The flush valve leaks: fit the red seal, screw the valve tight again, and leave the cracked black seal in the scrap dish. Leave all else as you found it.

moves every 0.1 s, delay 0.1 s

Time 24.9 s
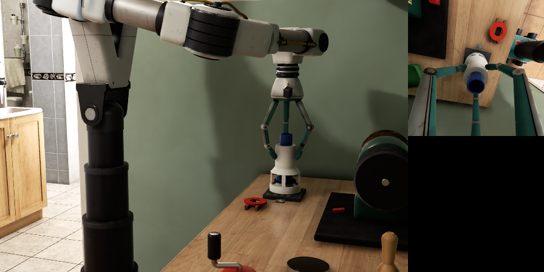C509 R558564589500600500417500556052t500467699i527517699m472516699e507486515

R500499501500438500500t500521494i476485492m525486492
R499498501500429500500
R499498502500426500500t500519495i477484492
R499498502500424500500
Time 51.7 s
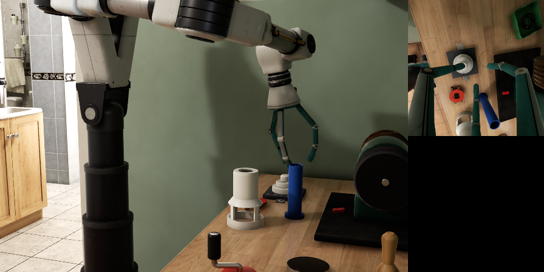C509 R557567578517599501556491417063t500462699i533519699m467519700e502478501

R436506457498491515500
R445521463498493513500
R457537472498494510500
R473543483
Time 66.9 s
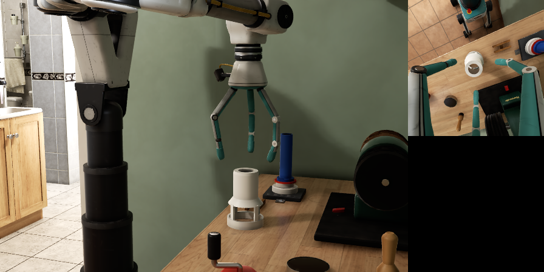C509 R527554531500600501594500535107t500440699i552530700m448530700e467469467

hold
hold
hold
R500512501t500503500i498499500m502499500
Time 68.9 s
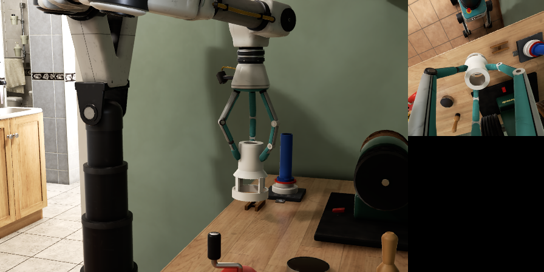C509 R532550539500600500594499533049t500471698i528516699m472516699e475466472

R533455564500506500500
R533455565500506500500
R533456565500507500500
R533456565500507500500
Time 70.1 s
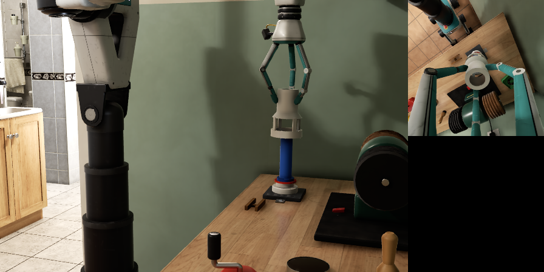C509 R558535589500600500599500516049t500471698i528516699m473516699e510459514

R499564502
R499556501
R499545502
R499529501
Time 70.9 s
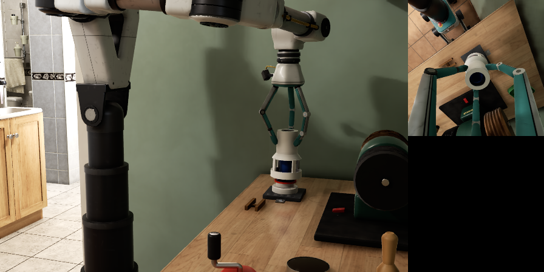C509 R558555589500600500599500516049t500471698i528517699m473516699e510471514

R499499502
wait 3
R499499502
hold
hold
R498499501500500499500
R496500500501500498500
R496503500
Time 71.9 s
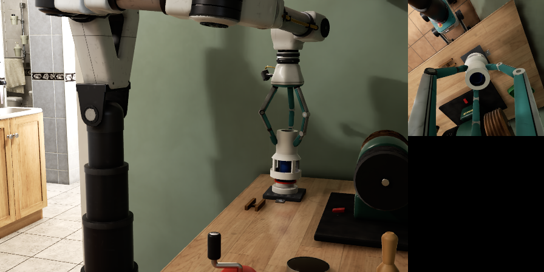C509 R557555589501600501599499516049t500471698i528517699m473516699e510471514

R497506500
R499510501
R499512502t500517496m527488492
R499514502
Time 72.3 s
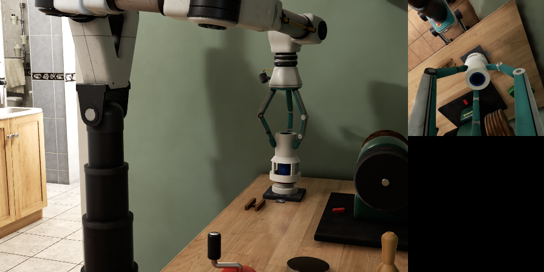C509 R557558589502600501599498516049t500472698i528517699m473516699e509472513

R499514502
R499513501
R500511501
R500508501
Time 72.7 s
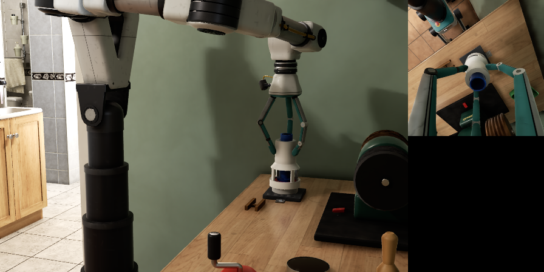C509 R557563589502600501599498516049t500472698i528517699m473517699e509475513

R499505502500504500500
R499502502500523500500i471486491
R499501503500545500500
R499499504500563500500
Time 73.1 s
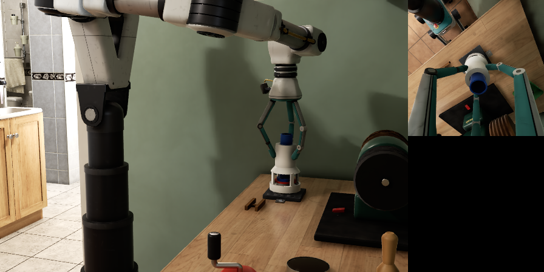C509 R557564589502600501599498489049t500472698i528517699m473517699e509476514

R500500504500572500500
R500500504499575500500
R501500504499577500500
R501500504499577500500
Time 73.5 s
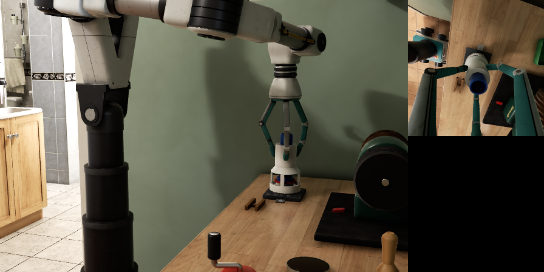C509 R557564589501600499562498421049t500472698i528517699m472517699e510477516

R501500503500577500500
R501500502500577499500
R502499502500577499500
R502499502500577500500
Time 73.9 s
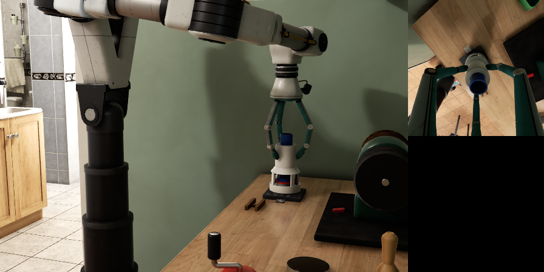C509 R558564590500600498484498401049t500472698i528517699m473517699e510479517

R502500501500577500500
R501500501500577500500
R501500500500577500500
R501500500500577500500
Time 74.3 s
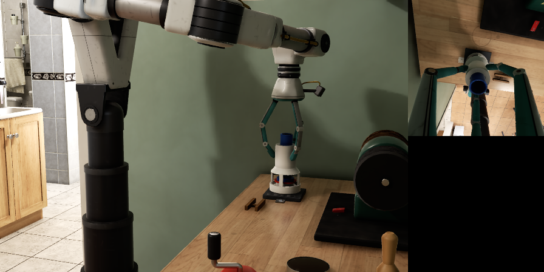C509 R558564589499600499417498445049t500472698i529517699m473517699e509481517

R500499500500577500500
R500500500500577500500
R499500499500577500500
R499500499500577501500
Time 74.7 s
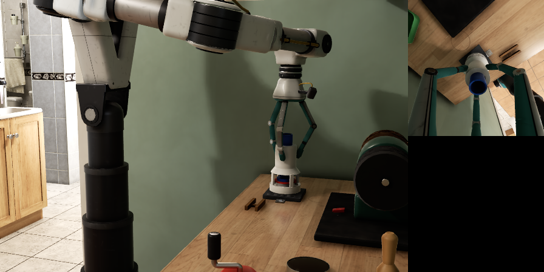C509 R558564589498600500401498514049t500472698i529517699m473517699e508484516

R498499500500577501500
R498500500500577501500t501516497i471487491
R497500500500577500500
R497500500500577500500
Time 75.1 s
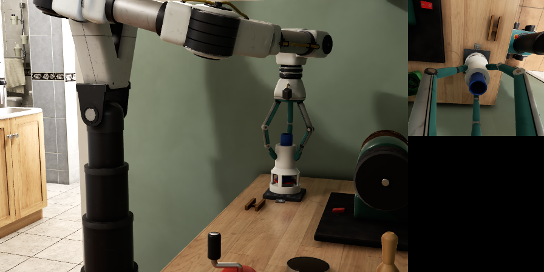C509 R558564588499600502452498588049t500471699i528517699m473517699e507487515

R497500501500577500500
R497500501500577500500t501516496i470487490
R497500502500573500500
R498499502500554500500
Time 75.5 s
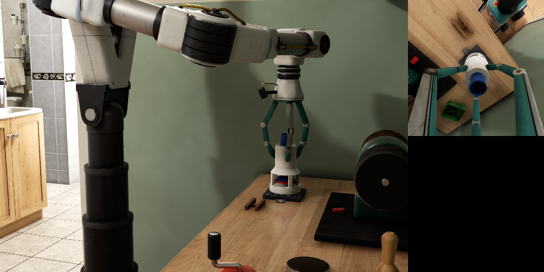C509 R558565588500600502521498598049t500471699i528517699m472516699e506490514

R498499502500532500500
R499499502
hold
hold
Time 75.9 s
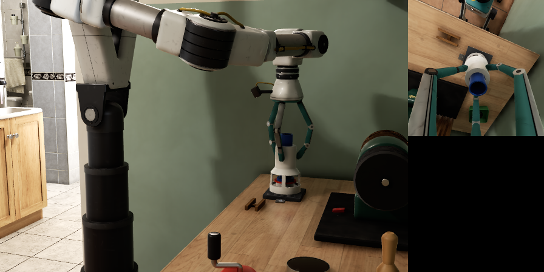C509 R557565588501600502547498588049t500471699i528517699m472516699e505492514

hold
Rt501512497i478489493m521492494
R499499502500499500500t500504499i492496498m507497498
Rt500499500i501500500m499500500
Rt500499500i501501500m499501500
Rt500499500i501501500m499501500
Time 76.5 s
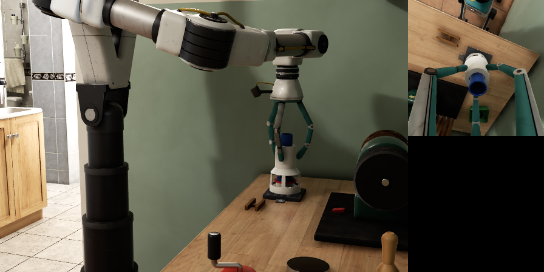C509 R557565588501600502547498588054t500469699i530518699m469517699e505491514

R500500501500496500500t500498500i502501500m499501500
R500500503499478500500t500493500i505503500m496503500
R501500504498456500500t500491500m495504500
R501499504498438500500i503501500m497502500
R500499503498428500500
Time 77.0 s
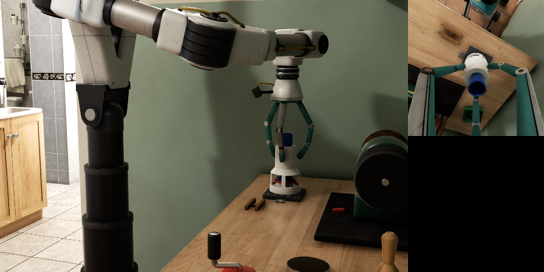C509 R558565589500600501522499598066t500461699i534521699m465520699e506490515

R499499502499425500500
R499499501500423500500i501500500
R499499501500423500500t500500501
R500499501500423500500
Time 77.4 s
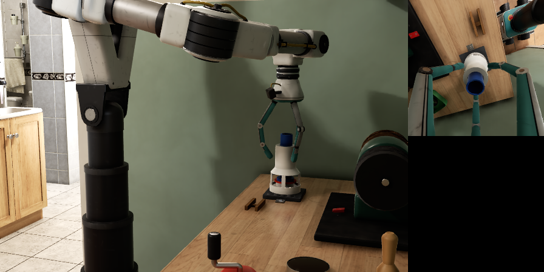C509 R558565589500600500437500577068t500459699i535520699m465520699e508486516

R500499501500423500500
R499499502500423500500
R499499501500423500500
R499499501500423500500
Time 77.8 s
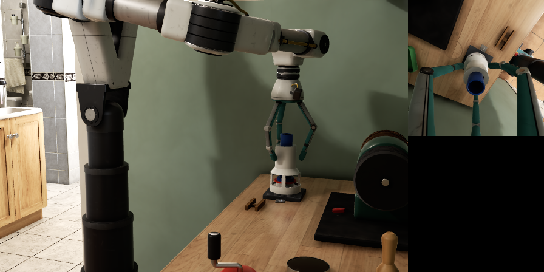C509 R558565589500600500401500516068t500459700i535520699m465520699e508483515

R499499501500422500500
R500499501500422500500
R500499502500422500500
R499499501500423500500
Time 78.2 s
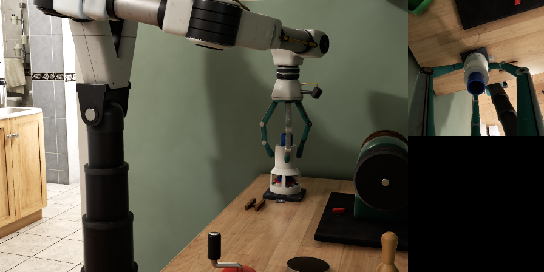C509 R558565589500600500429500430068t500459700i535520699m465520699e509481516

R499499501500423500500
R499499501501423500500
R499499501500423500500
R499499501500423500500
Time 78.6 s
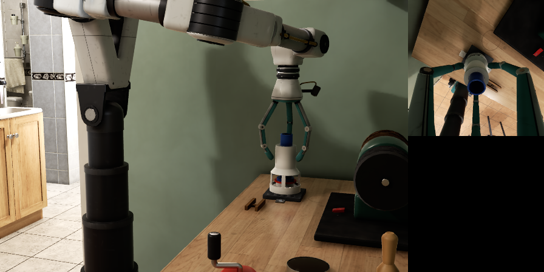C509 R558565589500600500493500400068t500459700i535520699m465520699e509479515

R500499501500423500500
R500499502500426500500
R500499502500445500500
R499499502
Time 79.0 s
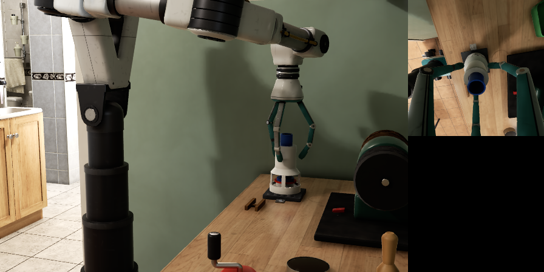C509 R558565589500600500573500431068t500459700i535520699m465520699e510477516

hold
R499499501
hold
hold
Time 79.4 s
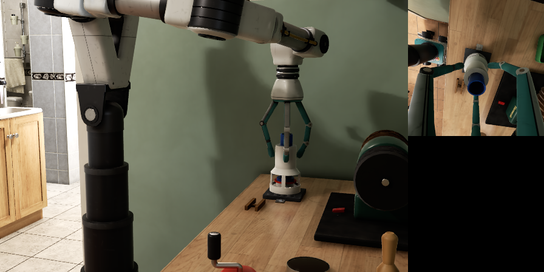C509 R558565589500600500580500440068t500459700i535520699m465520699e510477515

Rt500503500i498499501m502499501
R499499501500501500500t500509500i493496501m507496501
Rt500512500i490494500m510494500
R499499501500504500500t500505499i494496499m506497499
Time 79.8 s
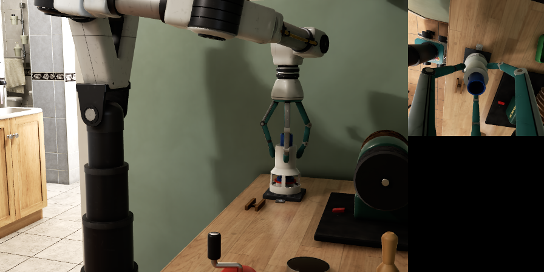C509 R558565589500600500580500440052t500468700i528516700m472516700e510477515

R500500502500522500500t500517495i479488493m521488493
R500500502500542500500t500531490i462478485m538478485
R500499502500559500500t500539486i452474478m547472478
R500499501500568500500t500537486
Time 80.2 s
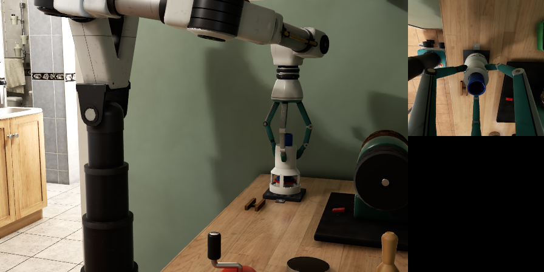C509 R558565589500600500555500417048t500471698i527515699m474516699e509478515

R500499501500572500500m546471478
R500499501500573500500t500536487
R499499501500574500500
R499499501500574500500
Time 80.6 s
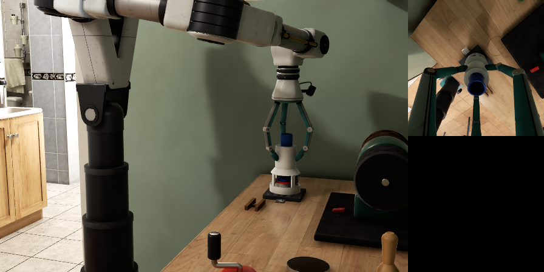C509 R558565589500600500481500402047t500471698i527516699m474517699e509479515

R499499501500574500500
R499499501500573500500
R498499501500573500500
R498499501500573500500
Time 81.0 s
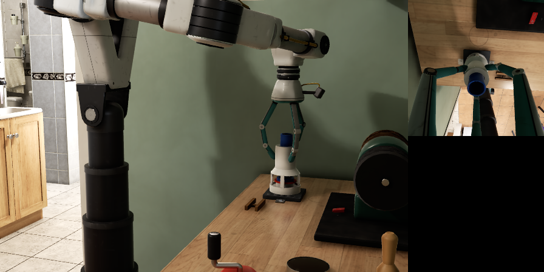C509 R558565589500600500417500444047t500471698i527515699m474516699e509481515

R498499501500574500500
R498499502500574500500
R498499502500574500500
R498499502500574500500
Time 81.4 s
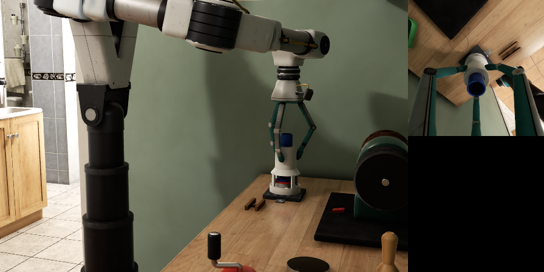C509 R558565589500600500404500530047t500471698i527515699m474516699e508484515

R498499502500573500500
R498499503500573500500i452475478m545470478
R498499503500573500500
R499499503500572500500
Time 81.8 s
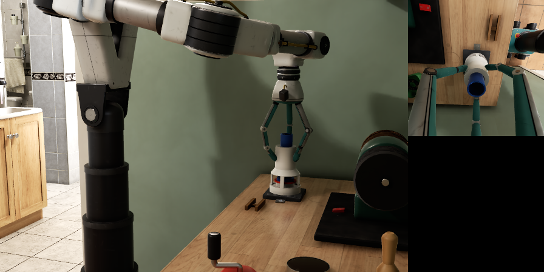C509 R558565588500600500454500589047t500471698i526516699m473516699e507486515

R499499503500562500500
R499499503499551500500
R499498503499543500500
R499498503500537500500
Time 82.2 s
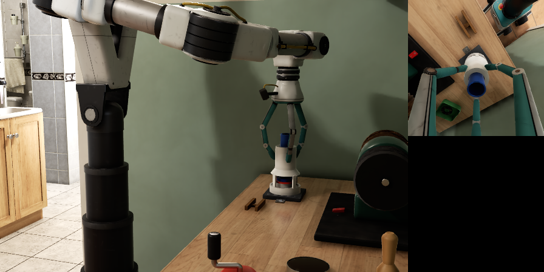C509 R558565588500600500508500600047t500471698i528514699m475517699e507489516

R499498503500526500500
R499498503500515500500t500536488i450478478m543468479
Ri448481478m540465479
Ri447483478m538464479
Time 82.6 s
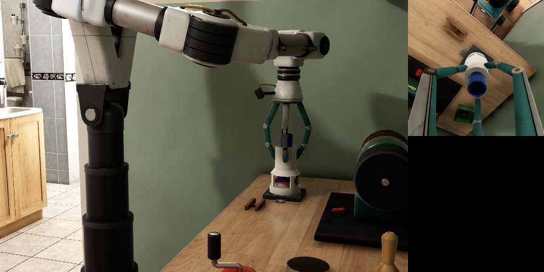C509 R558565588500600500524500597047t500471698i530511699m478519699e507490516

Rm537463479
R499499502500500500500i446485478m537462479
hold
Ri445486477m536461478
hold
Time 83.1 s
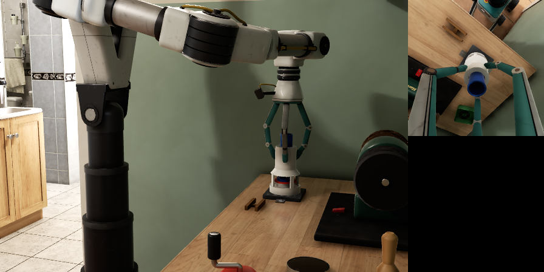C509 R558565588500600500523500597047t500471698i529512699m477519699e507490516

Ri445487477m536460478
R499499502500501500500t500529491i455485483m533469483
R499499502499496500500t500511497i482495496m512487496
R499499502499490499500t500499500i500500501m499500500
R499499502499489499500t500499500i501501500m499501500
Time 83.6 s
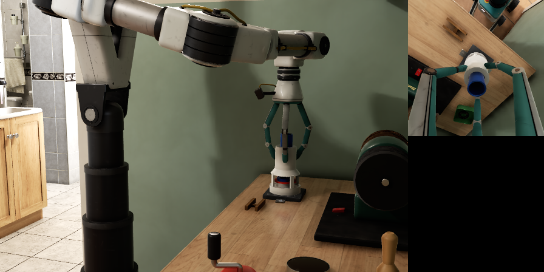C509 R558565588500600500521500598049t500470698i530512699m476519699e507489516

Rt500499500i501501500m499501500
Rt500499500i502501500m499501500
R500498501t500496500i504502500m496503500
R500489501500497500500t500488501i507507500m488505500
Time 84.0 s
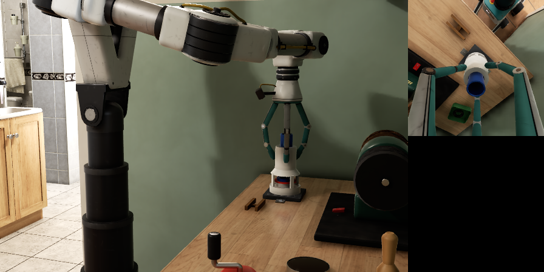C509 R558565589501600500512500599056t500466698i533514700m473520699e507489516

R500476501500495500500t500484501i511510500m485505500
R499455501500491500500t500483501i513511500m484506501
R498439501500487500500t500489500i510508500m489505500
R489429499500482494500t500494500m493503500
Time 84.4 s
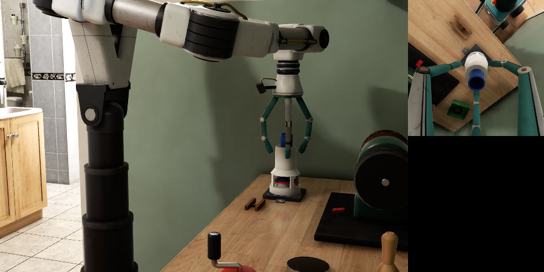C509 R558558588501600500506500600092t500447700i545525700m456527700e508484515

R478430497500478486500
R463446493500477476500m499500500
R452465489501477469500
R444482487501478464500
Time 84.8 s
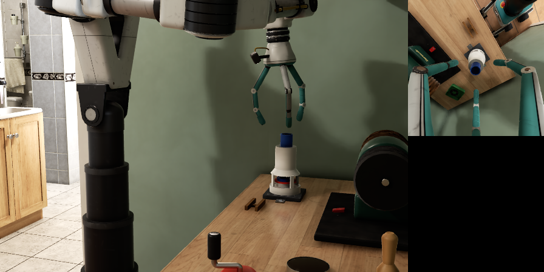C509 R553538587517599502484501599100t500444699i548528700m451529699e503474502

R441491487502479463500
R447495490502482467500
R457497494502485474500
R472498498502490483500
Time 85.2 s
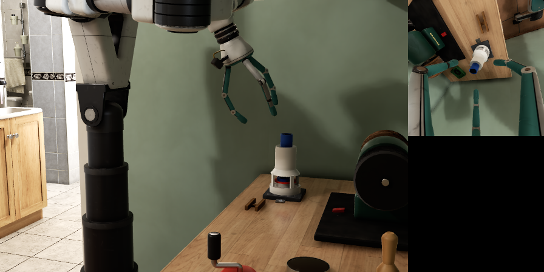C509 R538534583552585511465509593100t500444699i549528700m451529699e490475485

R485499501
hold
hold
R499499502
